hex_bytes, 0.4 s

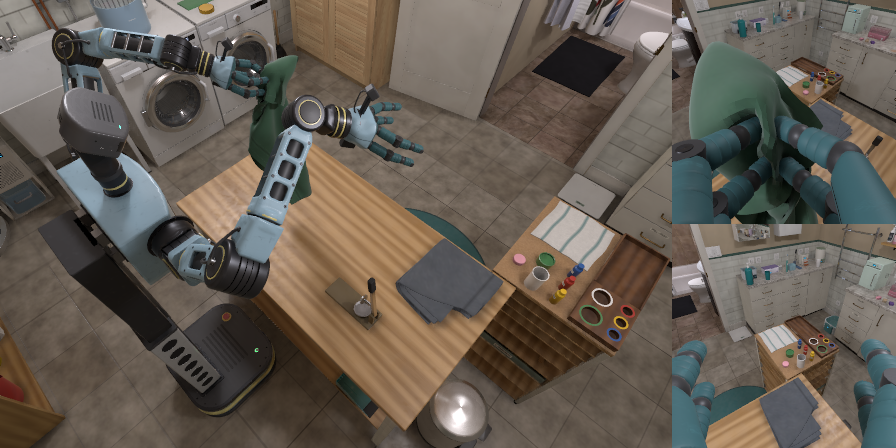R 141 574 629, 90 38 21, 23 -1 -97, 112, tips 19 -66 131, 19 66 131, -19 66 131, -19 -66 131. L -195 667 914, 90 43 1, 1 0 -100, 1, tips 19 -2 129, 19 -19 129, -19 -14 132, -19 3 131. Base. Camera 1334, 0 82 57, 100 -1 0

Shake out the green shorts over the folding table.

800800800800800800000800800800800800800800800800800800800800800800800800800FFF800800800800800800800800800800800800800800800
